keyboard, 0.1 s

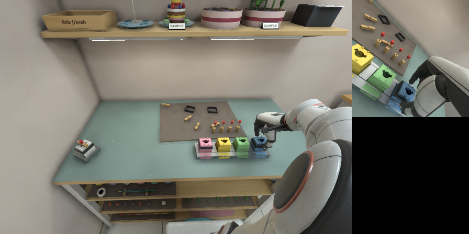R 404 540 454, 14 99 0, -2 1 100, 37, tips 21 26 176, 21 107 178, 9 62 104, -14 57 88, -31 56 80. Base. Camera 621, 0 66 75, 100 0 0

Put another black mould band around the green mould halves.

> a1 r11 w1 z2 thumb 0 -2 0 index 0 3 0 ring 0 1 1
